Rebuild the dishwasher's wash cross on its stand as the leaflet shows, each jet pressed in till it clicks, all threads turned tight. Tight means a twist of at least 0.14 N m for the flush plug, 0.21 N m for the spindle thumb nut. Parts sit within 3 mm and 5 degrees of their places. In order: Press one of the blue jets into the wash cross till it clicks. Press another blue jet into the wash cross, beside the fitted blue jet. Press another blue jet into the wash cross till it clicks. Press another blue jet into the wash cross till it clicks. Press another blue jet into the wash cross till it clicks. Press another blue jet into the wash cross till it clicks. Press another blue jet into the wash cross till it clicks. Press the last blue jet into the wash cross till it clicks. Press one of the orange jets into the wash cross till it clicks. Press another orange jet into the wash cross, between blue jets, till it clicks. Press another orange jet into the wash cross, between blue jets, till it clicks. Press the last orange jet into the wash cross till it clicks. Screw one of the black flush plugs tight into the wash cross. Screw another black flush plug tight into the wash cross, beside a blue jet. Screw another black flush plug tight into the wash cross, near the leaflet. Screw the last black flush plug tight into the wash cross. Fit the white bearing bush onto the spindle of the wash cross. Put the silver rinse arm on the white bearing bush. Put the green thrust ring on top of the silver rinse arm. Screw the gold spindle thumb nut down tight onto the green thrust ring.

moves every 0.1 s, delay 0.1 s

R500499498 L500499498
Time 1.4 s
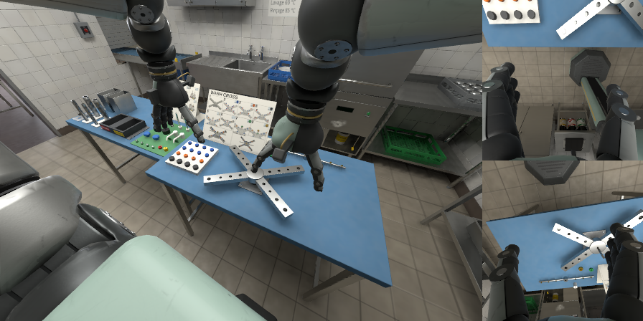C543 R527571316500600500414499551126t500425645i523574647m500574647r477574647e573484253 L454566353500600500587500450126t500576645i523426647m500426647r477426647e407484292 E530543

Li500498499r500498499
Li500490495r500490495
Li500486493r500486493
Li500480489r500480489
Li500485491r500485491
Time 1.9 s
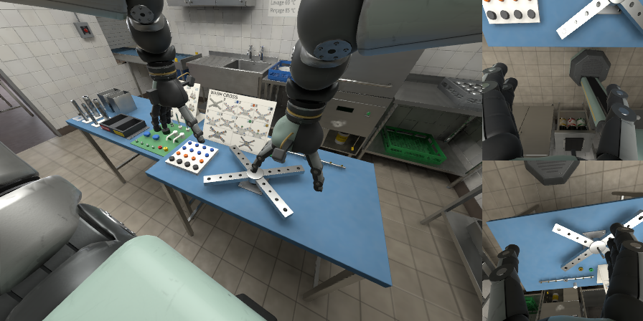C543 R527571316500600500414500551126t500425645i523574647m500574647r477574647e573484253 L454566353500600500587500450126t500576645i523415642m500426647r477415642e407484292 E530543

Li500487491r500487491
Li500491493r500491493
hold
hold
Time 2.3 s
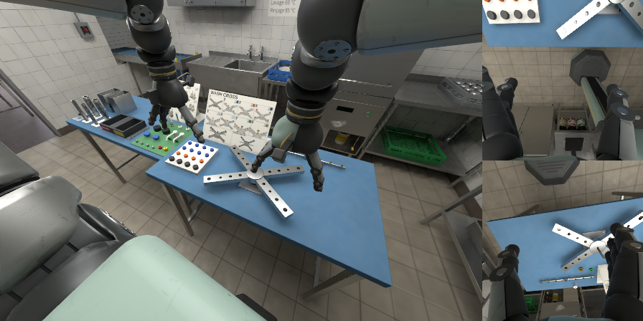C543 R526571316500600500414500551126t500425645i523574647m500574647r477574647e573484253 L454566353500600500587500450126t500576645i523399631m500426647r477399631e407484292 E530543

R501500498
hold
Re501497504 Le499497504
Re502495505 L501500499e498495506
R500500499e502494506 Le497494507
Re502494507 Le497493507
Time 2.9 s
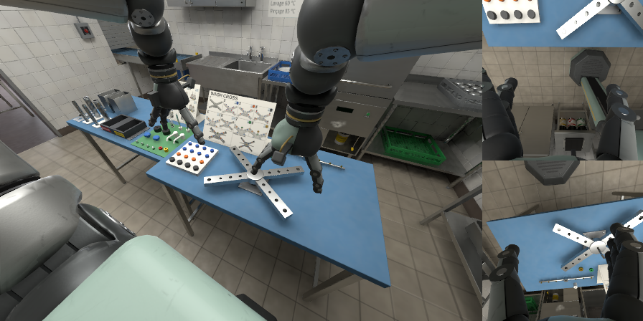C543 R527573316500600500414500551126t500425645i523574647m500574647r477574647e574485254 L454568353500600500587500450126t500576645i523398630m500426647r477398630e407485293 E530543

Re503492508 Le496491507
Re503491508 Le496490508
Re503490508 Le496490509
R501500498e503490509 Le496489510
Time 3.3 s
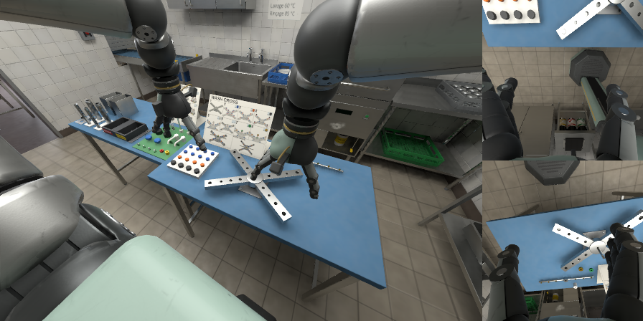C543 R527579316500600500414500551126t500425645i523574647m500574647r477574647e575488257 L454575353500600500587500450126t500576645i523398630m500426647r477398630e405487296 E530543

Re503489510 Le496488510
Re503489510 Le497488511
Re502490510 Le497488510
Re502490510 Le498488510
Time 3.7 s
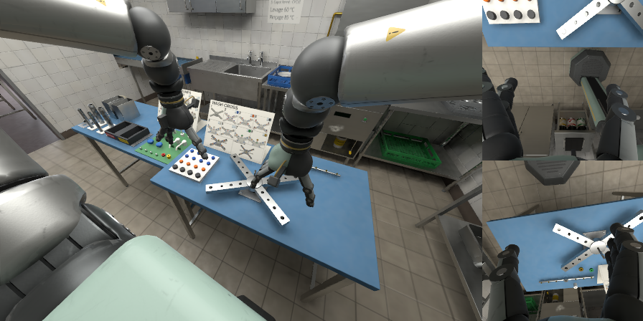C543 R527588316500600500414500551126t500425645i523574647m500574647r477574647e576491260 L454583353500600499587500450126t500576645i523398630m500426647r477398630e403491299 E530543

Re501490510 Le498488510
Re501490509 Le499488511
Re501490509 Le499488511
Re500490510 Le499488511
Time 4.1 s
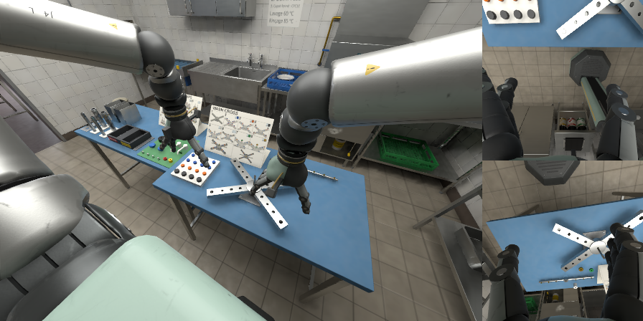C543 R527598316500600500414500551126t500425645i523574647m500574647r477574647e577495265 L454593353500600499587500450126t500576645i523398630m500426647r477398630e402494304 E530543

R500499498e500490510 Le500488511
Re500490509 Le500488511
R501499498e500492508 Le501489510
Re500494507 L500498498e501491508
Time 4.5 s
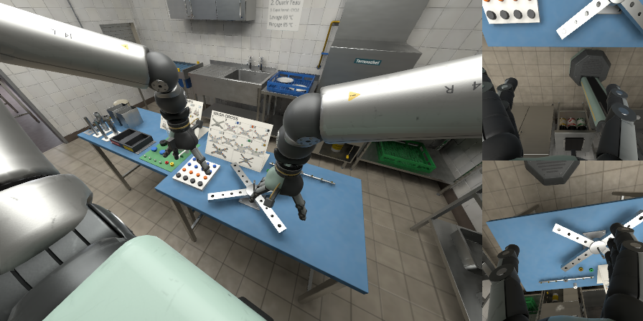C543 R527607315500600500414500551126t500425645i523574647m500574647r477574647e578500269 L454602352500600499587500450126t500576645i523398630m500426647r477398630e402498309 E530543

Re499495506 L500498498e501494506
Re499496504 Le501495505
R500498498e499497503 Le501496505
L501498498
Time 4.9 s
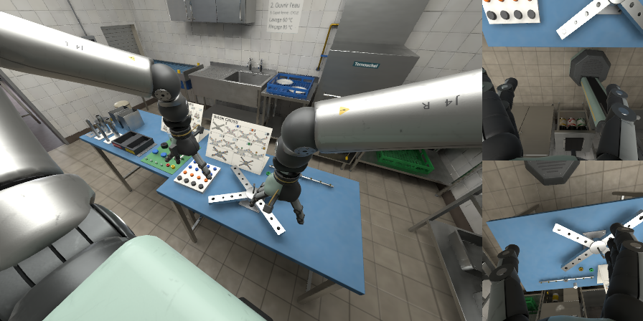C543 R527611315500600500414500551126t500425645i523574647m500574647r477574647e577503270 L454607352500600500587500450126t500576645i523398630m500426647r477398630e401500310 E530543

hold
hold
L500498499
hold
hold
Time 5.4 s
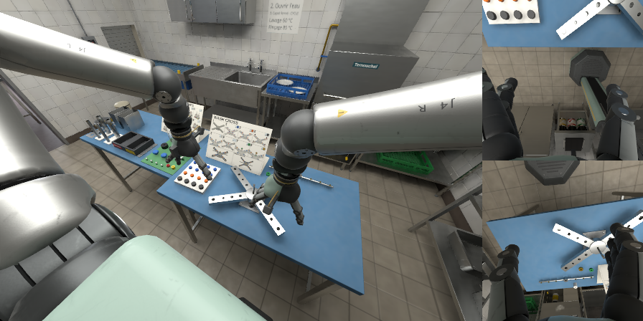C543 R527612315500600500414500551126t500425645i523574647m500574647r477574647e577503270 L454607353500600500587500450126t500576645i523398630m500426647r477398630e402500311 E530543

R512499492 L500498498t500499500m500502500
R525499484 L500497498501500499500t500495500m500505500
R537499476500500500500 Lt500492500m500508500
R545499471e534493476 Lt500490500m500509500
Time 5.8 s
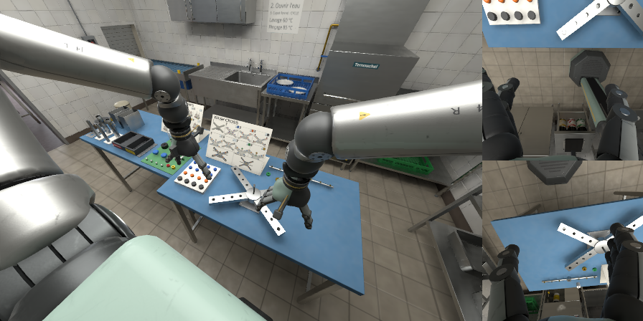C544 R534612311500600500414500551126t500425645i523574647m500574647r477574647e583502267 L454607352501600500587500450125t500572645i523398630m500430647r477398630e401501310 E530543

R549499469e536492471 Lt500490500m500510500
R549499469e537495468 Lt500491500m500511500
R549499469e536498465 Lt500493500m500511500
R549499469e534499462 Lt500494500m500511500
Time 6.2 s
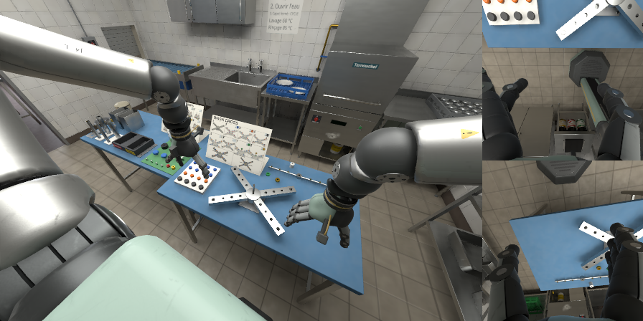C543 R554612299499600501414499551126t500425645i523574647m500574647r477574647e599500255 L454607353500600500587500450101t500561646i523398630m500443647r477398630e400501310 E530543

R549499469 Lt500494499m500511500
R549499469e538513458 Lt500493499m500511500
R549499468e543526455 L501498498t500492499m500511500
R550499469e538528453 Lt500492500m500512500
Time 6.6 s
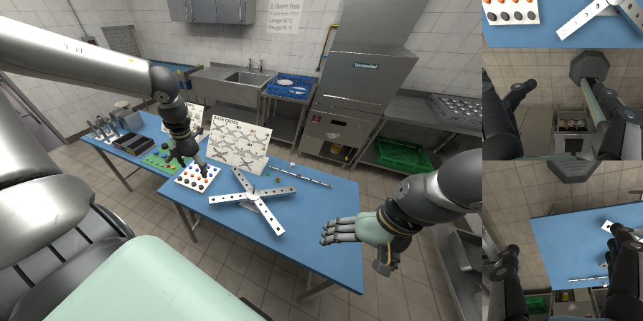C543 R576612286500600501414499551126t500425645i523574647m500574647r477574647e616502236 L454607353501600500587500450080t500554645i523398630m500456647r477398630e400501310 E530543

R550500469e533530451 Lt500491500m500512500
R549500469 Lt500491500m500512500
R547499470 Lt500491500m500507500
R543498473 Lt500491500m500505500
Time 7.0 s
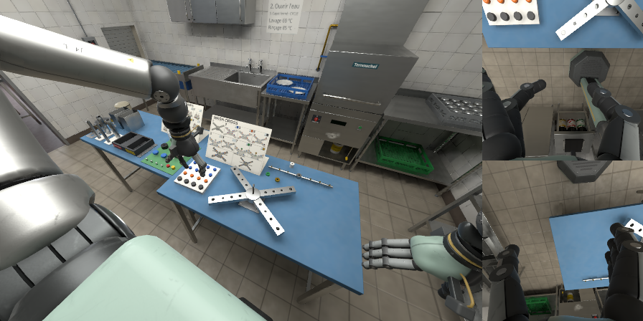C543 R598612272499600501414499551126t500425645i523574647m500574647r477574647e630515213 L454607353500600500587500450058t500545645i523398630m500469647r477398630e400501310 E530543

R535499478 Lt500491500m500504500
R527499483 Lt500489500
R515499491 Lt500488500
Re499497499 Lt500496499m500507498
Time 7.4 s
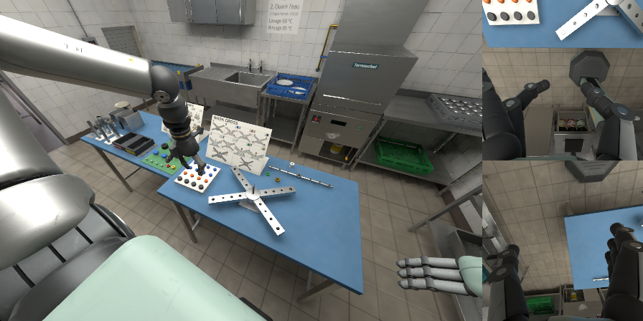C543 R612612264500600501414499551126t500425645i523574647m500574647r477574647e634523197 L454607353500600500587500450043t500534645i523398630m500474647r477398630e400501311 E530543

Lt500488497i500502502m500520493r500502502
Lt500498500i500499499m500499500r500499499
R499499499500500500500 Lt500496500i500499499m500500501r500499499
Lt500501501m500489503
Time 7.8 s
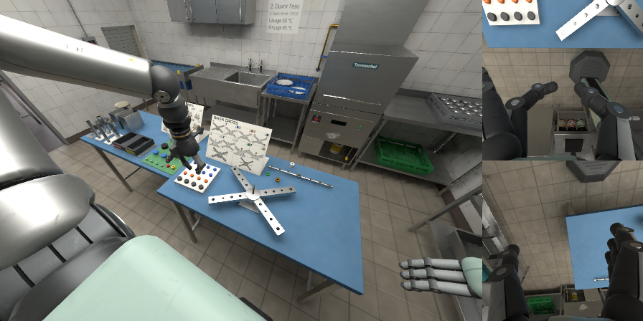C543 R613612264500600500414500551126t500425645i523574647m500574647r477574647e634522196 L454607353500600500587500450028t500527644i523399631m500481645r477399631e400501310 E530543

L500499497i500498498r500498498
L499498497
hold
hold
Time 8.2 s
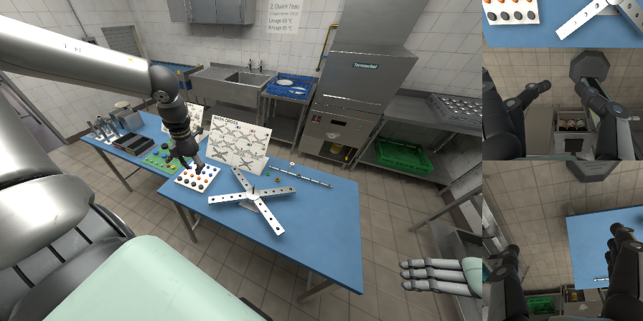C543 R613612264500600500414500551126t500425645i523574647m500574647r477574647e634523196 L454607352500600500587500450034t500527645i523399631m500475646r477399631e400501310 E530543

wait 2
L499499499500499500500
L497499500500496499500
L494500502500494498500
L491500504500492498500
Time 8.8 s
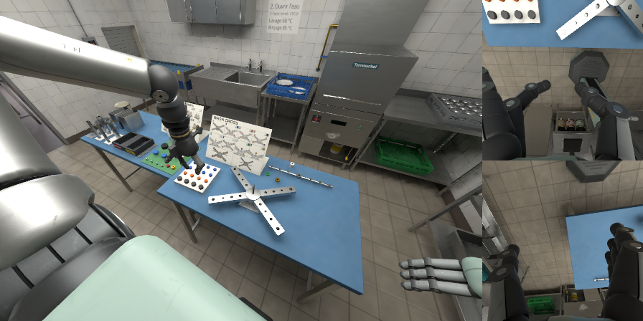C543 R613612264500600500414500551126t500425645i523574647m500574647r477574647e634523196 L453607353501600500588499452035t500527645i523399631m500475646r477399631e399501310 E530543

L489500505500489497500
L488501506500486496500e488508494
L487503505500484496500e487509494
L486504505499482495500
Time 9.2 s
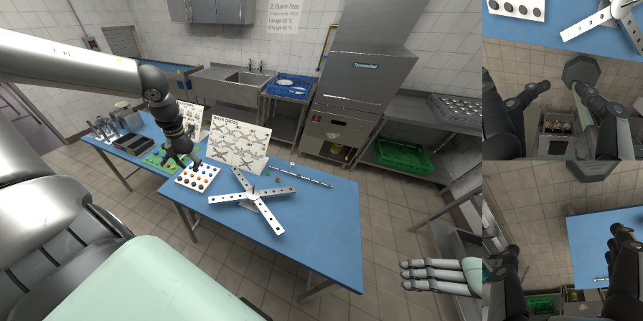C543 R613612264500600500414500551126t500425645i523574647m500574647r477574647e634523196 L449607355506600500594495467035t500527645i523399631m500475646r477399631e394505308 E530543

L485506506499481494500
L485509506498480494500
L486512505497478493500
L487515504495477493500e482527496
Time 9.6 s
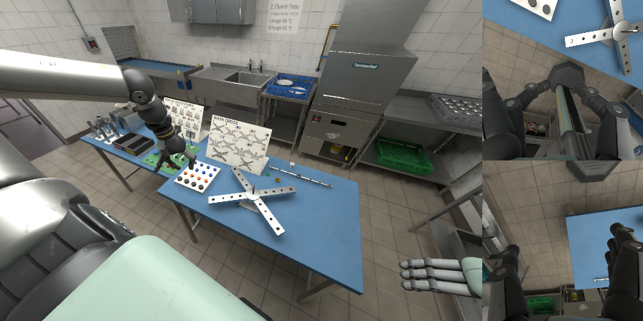C543 R613612264500600500414500551126t500425645i523574647m500574647r477574647e634523196 L442611359515599501599485500035t500527645i523399631m500475646r477399631e384514303 E530543

L490517503494477492500e483531498
L494520502493477492500e485532499
L498523501492478493500e488533502
L502525500491478493500e490537504
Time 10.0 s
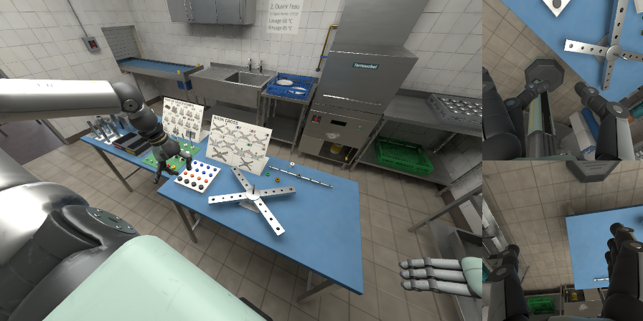C543 R613612264500600500414500551126t500425645i523574647m500574647r477574647e634523196 L439620360527596499590475536035t500527645i523399631m500475646r477399631e378528303 E530543

L507527499490479493500e493537506
L512529498489480493500e497539509
L517529498487481494500e500538513
L522528499487482496500e507535518
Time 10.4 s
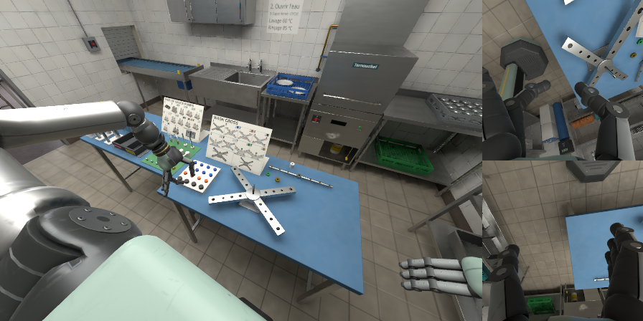C543 R613612264500600500414500551126t500425645i523574647m500574647r477574647e634523196 L442631360537593494573475563035t500527645i523399631m500475646r477399631e376541305 E530543

L525528498487484498500e510532520
L528526497487485499500
L530524497487487500500e516528522
L531521499488488502500e520522525
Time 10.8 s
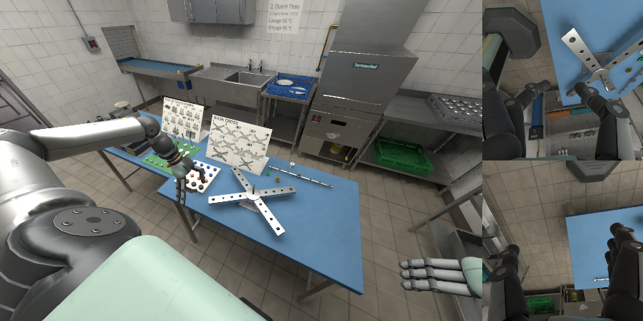C543 R613612264500600500414500551126t500425645i523574647m500574647r477574647e634523196 L453643359543589486553487584035t500527645i523399631m500475646r477399631e380555312 E530543

L530518500490490504500e523515526
L529516501490490506500e526511526
L526513502491491507500e528505527
L522510504493492508500e528501525
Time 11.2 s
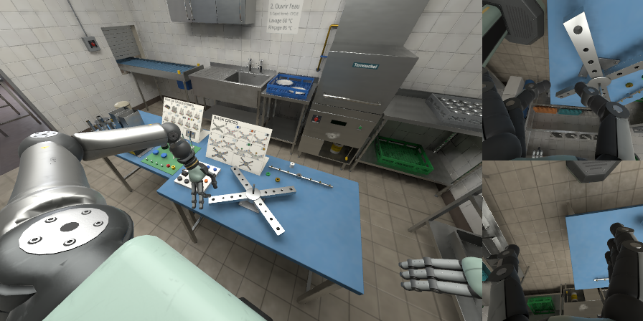C543 R613612264500600500414500551126t500425645i523574647m500574647r477574647e634522196 L468653360541588477537507593035t500527645i523399631m500475646r477399631e392562326 E530543

L519507507495492509500e528498523
L515505509497492510500e528493522
L512501512499492511500e528491521
L508498514500492511500e527489519
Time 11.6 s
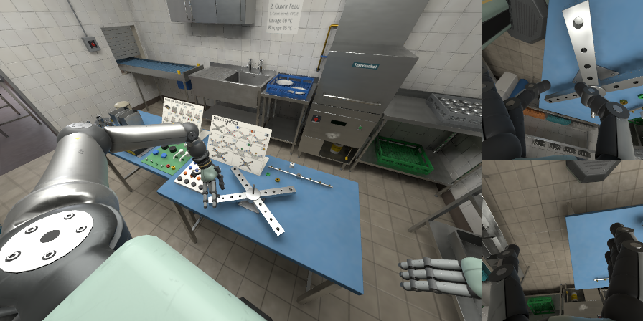C543 R613613264500600500414500551126t500425645i523574647m500574647r477574647e634523196 L474656363532591475525517595035t500527645i523399631m500475646r477399631e401561333 E530543

L504496515501493511500e527484518
L501494517502493511500e526482514
L499493518503493511500e524483513
L497491518504493510500e520484510
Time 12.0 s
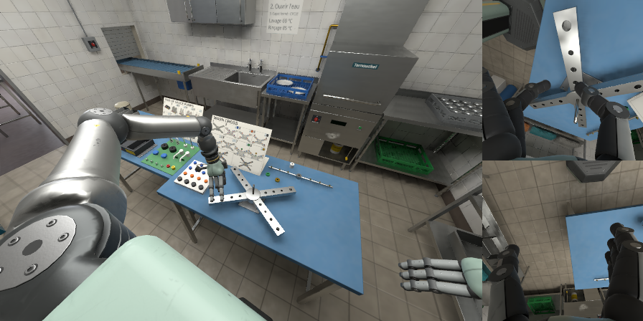C543 R613613264500600500414500551126t500425645i523574647m500574647r477574647e634523196 L476655371519596479511519598035t500527645i523399631m500475646r477399631e411555340 E530543

L496489518505493509500e517484508
L496489517505494508500e517483507
L495490515504494507500e515485505
L495490513504495505500e512489503
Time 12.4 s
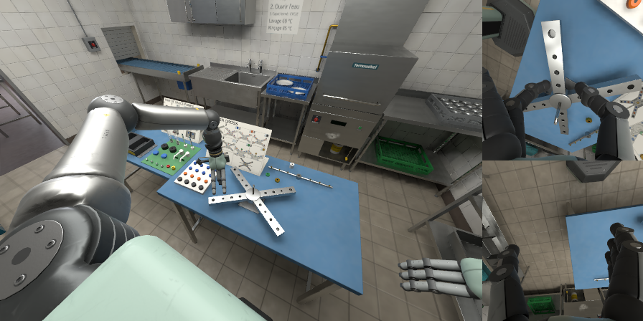C543 R613613264500600500414500551126t500425645i523574647m500574647r477574647e634523196 L474652379508599487499513599035t500527645i523399631m500475646r477399631e419548344 E530543

L496490510503496504500e509491502
L497492508503497504500e511493503
L497495505e507495502
L498497502501499501500
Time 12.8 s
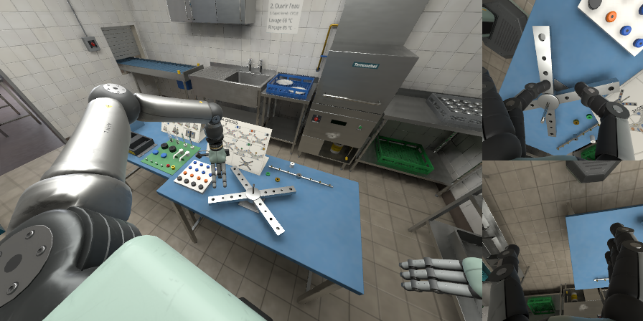C543 R613612264500600500414500551126t500425645i523574647m500574647r477574647e634522195 L473647385502600492491508599035t500527645i523399631m500475646r477399631e422543344 E530543

hold
hold
L500512499500492500500
L500527499500483500500e502523503
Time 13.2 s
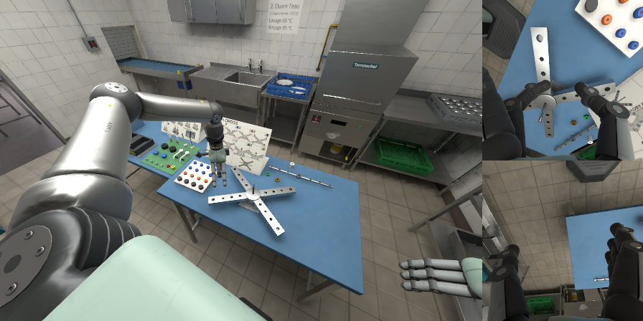C543 R613612263500600500414500551126t500425645i523574647m500574647r477574647e634523195 L472647386501600493490507599035t500527645i523399631m500475646r477399631e423542344 E530543

L499539499500476500500
L498543499500472500500
L499539499500474500500
L500529499500481500500
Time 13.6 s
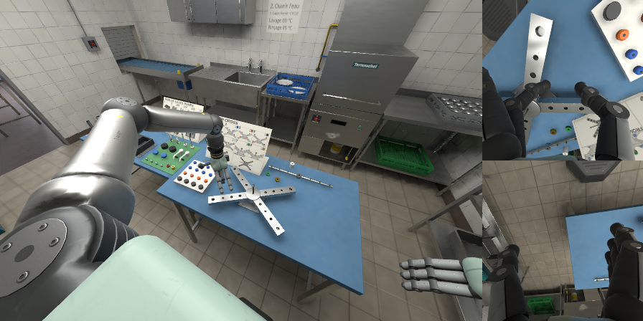C543 R613612264500600500414500551126t500425645i523574647m500574647r477574647e634522195 L472664385503600493453507588035t500527645i523399631m500475646r477399631e424555345 E530543

L500515498500490499500
hold
hold
L500498499501500500500
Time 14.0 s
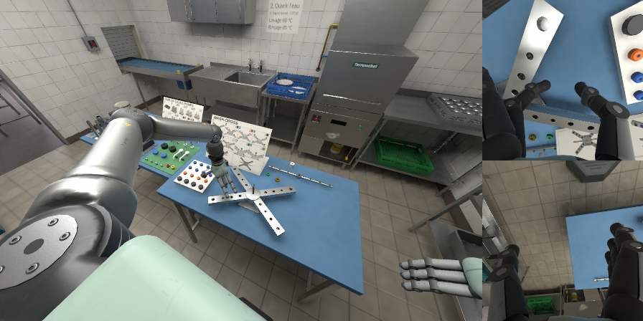C543 R613612263500600500414500551126t500425645i523574647m500574647r477574647e634522195 L472670385504600494442508581035t500527645i523399631m500475646r477399631e424558345 E530543

hold
hold
hold
L499499499
L499499500
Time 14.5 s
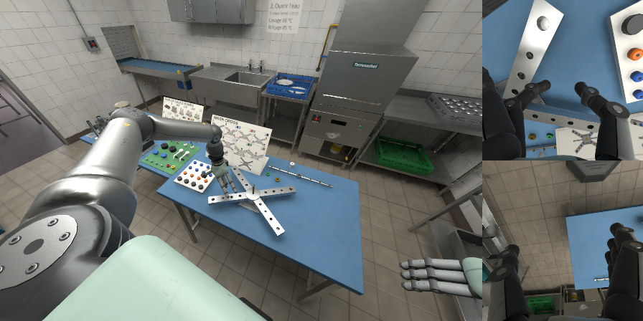C543 R613612264500600500414500551126t500425645i523574647m500574647r477574647e634522195 L472670385504600494442507581035t500527645i523399631m500475646r477399631e424558345 E530543

hold
hold
hold
B503502501
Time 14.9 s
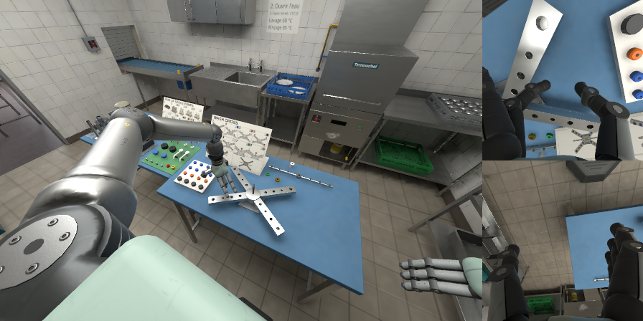C543 R613612264500600500414500551126t500425645i523574647m500574647r477574647e634522195 L472670386504600494442507581035t500527645i523399631m500475646r477399631e424558345 E530543

B511507503
B522515506
B532522509
B540527511
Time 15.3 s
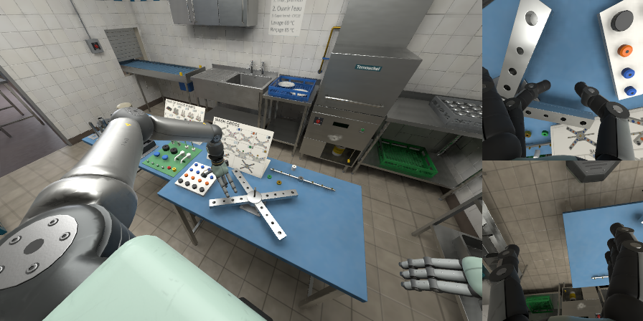C543 R613612265500600501414499551126t500425645i523574647m500574647r477574647e633523196 L472669388504600495442506581035t500527645i523399631m500475646r477399631e425558347 E530543

B545531513
B547532513
B545530512
B540527511
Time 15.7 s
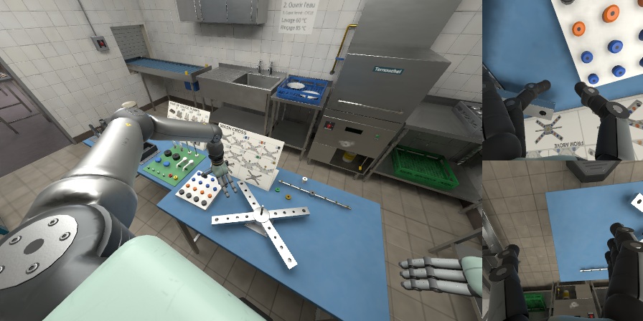C544 R613612263500600500414500551126t500425645i523574647m500574647r477574647e634522194 L472671385504600494442507581035t500527645i523399631m500475646r477399631e424558344 E530543

B532522510
B523516507
B511508503
hold
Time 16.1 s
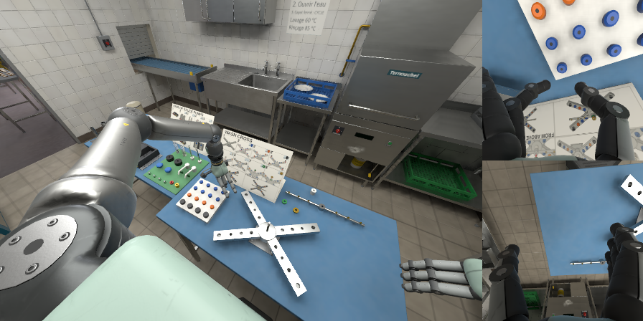C544 R612612262500600500414500551126t500425645i523574647m500574647r477574647e634522192 L472671384504600494442507581035t500527645i523399631m500475646r477399631e424557342 E530543

hold
hold
hold
hold
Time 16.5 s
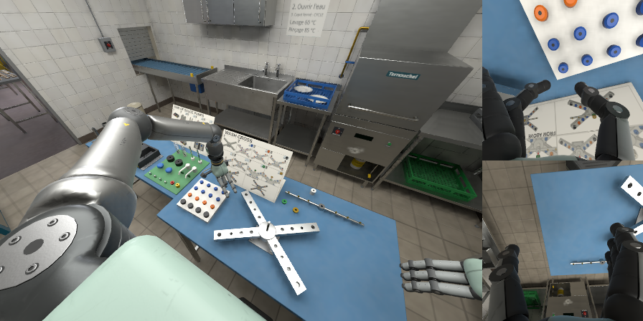C543 R612612264500600501414500551126t500425645i523574647m500574647r477574647e634523196 L472670386504600495442507581035t500527645i523399631m500475646r477399631e423558347 E530543

hold
hold
hold
hold
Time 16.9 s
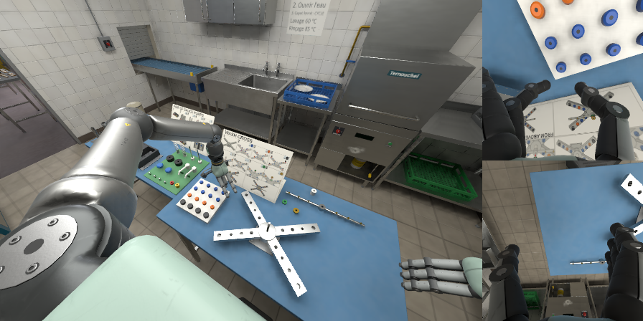C544 R613612263500600500414500551126t500425645i523574647m500574647r477574647e634522195 L472670385504600494442507581035t500527645i523399631m500475646r477399631e424558345 E530543

L500500498
L500509499
L501516499
L500512499
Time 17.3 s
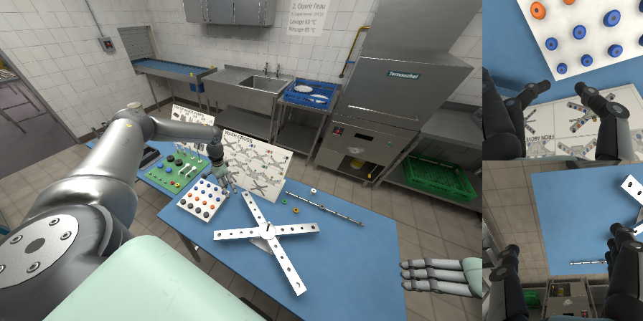C543 R613612264500600500414500551126t500425645i523574647m500574647r477574647e634522196 L472673386504600494442507581035t500527645i523399631m500475646r477399631e425559346 E530543

hold
L499499498
hold
hold
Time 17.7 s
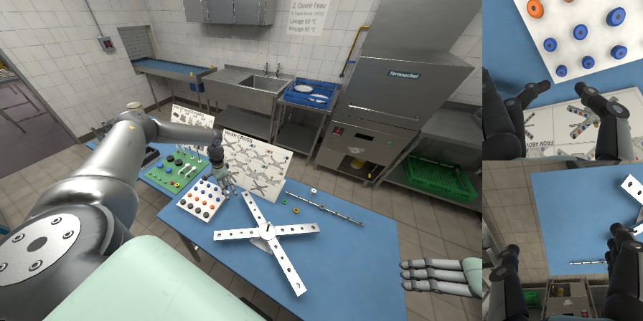C543 R613612263500600500414500551126t500425645i523574647m500574647r477574647e634522195 L472675385504600494442507581035t500527645i523399631m500475646r477399631e426560346 E530543

hold
L502506497
L504513494
L503515495
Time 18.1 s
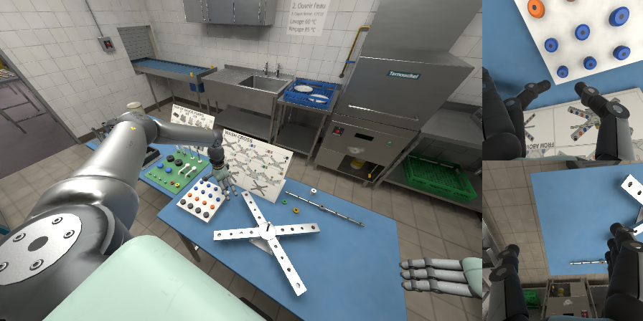C543 R613612264500600500414500551126t500425645i523574647m500574647r477574647e634522195 L473677385504600494442507581035t500527645i523399631m500475646r477399631e426561346 E530543

L501513497
L500511498
L500510499
L499511499
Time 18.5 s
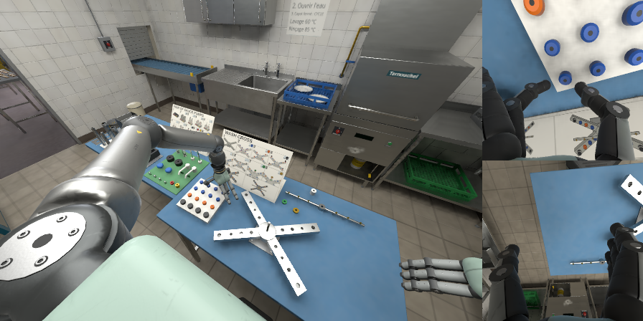C543 R613612263500600500414500551126t500425645i523574647m500574647r477574647e634522195 L474683384504600494442507581035t500527645i523399631m500475646r477399631e428565346 E530543

L500511499
L500510499
L499509499
L500509498t500501501
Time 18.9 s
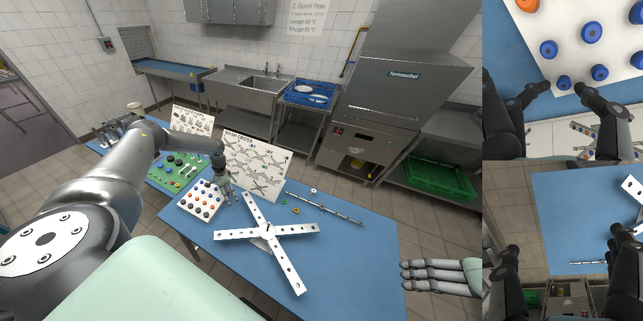C543 R613612264500600500414500551126t500425645i523574647m500574647r477574647e634523196 L474687385504600495442506581033t500526644i523399631m500475646r477399631e430567346 E530543

hold
Lt500502502
hold
L499507497t500502502i500498498m500501500r500498498
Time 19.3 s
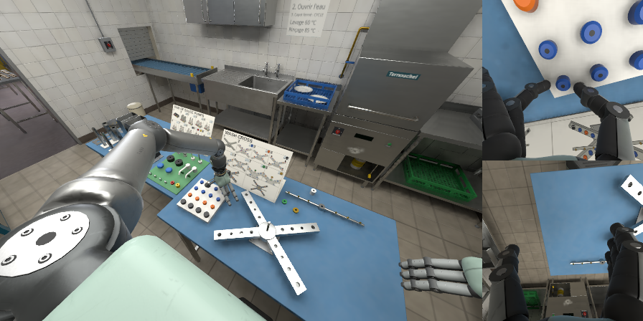C543 R613612264500600500414500551126t500425645i523574647m500574647r477574647e634523197 L474687386503600496442505581032t500525644i523399631m500475646r477399631e431568347 E530543

L499503496t500498501m500504500
L498499496
Lt500497501m500504500
L498500497t500496500m500504500
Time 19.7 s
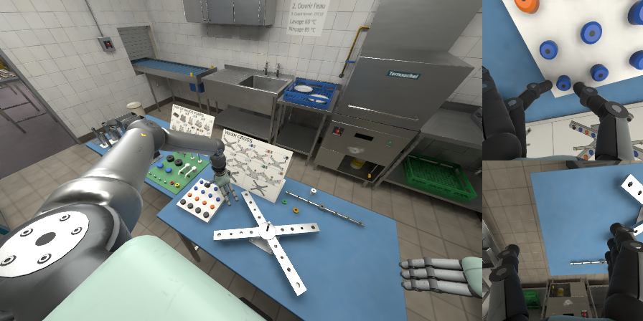C543 R613612264500600500414500551126t500425645i523574647m500574647r477574647e634522196 L473687384503600495442506581029t500524644i523400631m500478646r477400631e430567346 E530543

Lt500496500m500504500
Lt500496500m500504500
Lt500496500m500504500
Lt500496500m500504500
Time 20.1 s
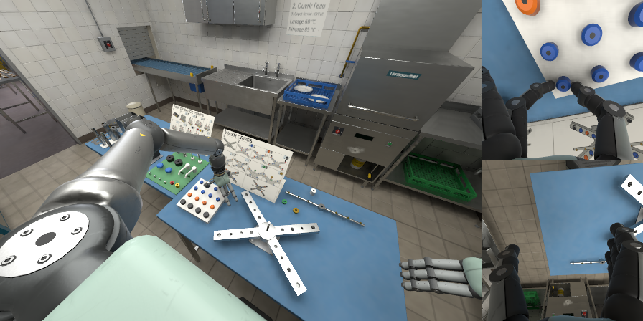C543 R613612264500600500414500551126t500425645i523574647m500574647r477574647e634522195 L473687384504600495442507581020t500520645i523400631m500483646r477400631e429567346 E530543

Lt500501500m500501500
Lt500497499i500499499m500506498r500499499
L499499498t500494498i500502501m500511496r500502501
L499493498t500491497i500505504m500514494r500505504
L500485499i500506505r500506505
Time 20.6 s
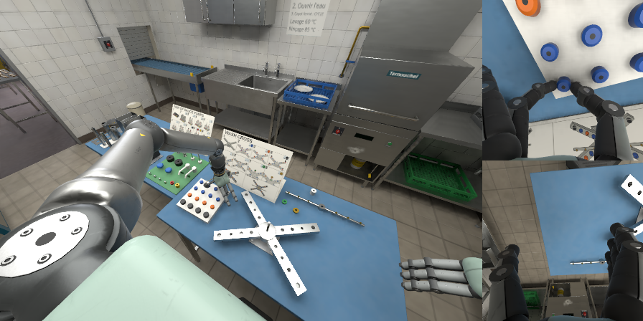C543 R613612264500600500414500551126t500425645i523574647m500574647r477574647e634522195 L473686383504600494442507581017t500520644i523403634m500485646r477403634e429567346 E530543

L502475499t500491497i500505504m500513495r500505504
L508469497500501500500i500503502r500503502e499483502
L527470493500503500500i500503502r500503502e513483505
L546475489499505500500t500491497
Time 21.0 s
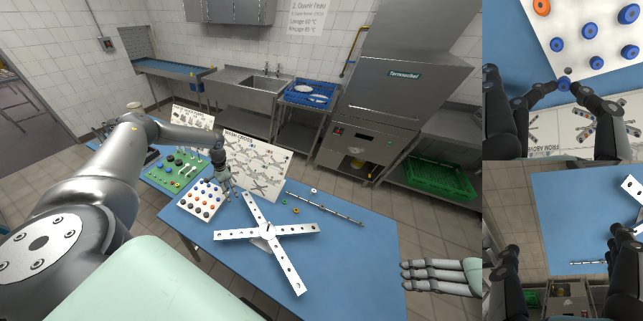C543 R613612263500600500414500551126t500425645i523574647m500574647r477574647e634522195 L476675383504600495443507582017t500519644i523409639m500485646r477409639e427561346 E530543

L557479486499506500500i500503502r500503502
L557482483500506501500
L555485476500506501500
L553489470500506500500
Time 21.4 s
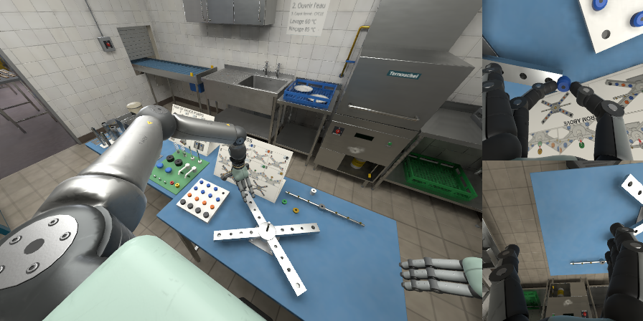C543 R613612264500600500414500551126t500425645i523574647m500574647r477574647e633522195 L500667377503600494450507587017t500519644i523412641m500485646r477412641e439558349 E530543

L549493463500506499500e535498501
L545496459500506500500
L544498457500506500500
L544499456499506499500
